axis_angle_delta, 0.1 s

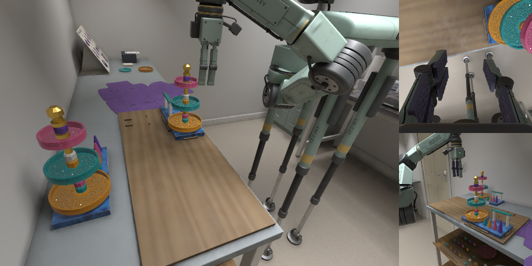R 595 62 280, 0 -1 -100, -22 -97 1, 50. Base. Camera 836 596 450, -35 -77 -53, -93 37 7

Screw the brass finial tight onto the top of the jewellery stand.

position: 0.2 0.5 0.1; rotation: 0.87 -0.38 0.32 0.4
base: 0.0 0.0 0.0
